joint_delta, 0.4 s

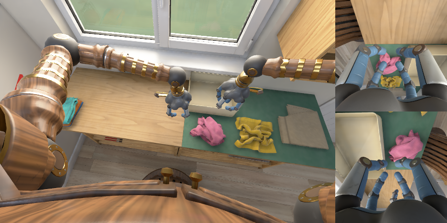R joints 54 93 -116 118 81 -60 -70, 572 -231 1073, 1 9 -100, -70 71 6, 36, tips 0 -28 179, 28 0 179, 0 28 179, -28 0 179. L joints 32 77 -112 116 68 -70 -46, 516 6 1022, 0 -11 -99, 71 70 -8, 46, tips 0 33 179, 33 0 179, 0 -33 179, -33 0 178. Torso joints 554. Base. Camera 102 9 1779, 46 7 -88, 15 -99 0

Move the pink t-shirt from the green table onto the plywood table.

R539506496506505503464501t500500500i500500500m500500500r500500500 L442447482475442510554501t500500500i500500500m500500499r500500500 T501 B500500500
